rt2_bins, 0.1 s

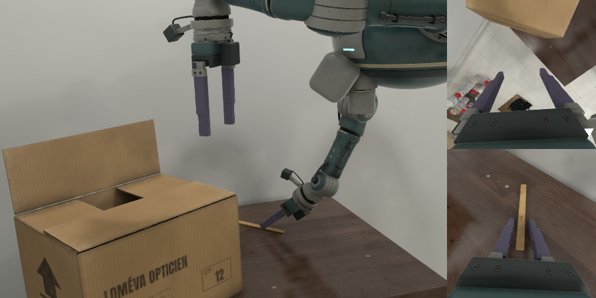R 165 -424 25, 50 -61 -62, -77 -63 0, 32. L 398 55 425, 0 -2 -100, -65 -76 2, 80. Camera 576 894 590, -21 -95 -24, -97 23 -6

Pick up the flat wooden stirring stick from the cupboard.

0 128 128 126 128 128 128 153 128 128 128 128 128 128 0
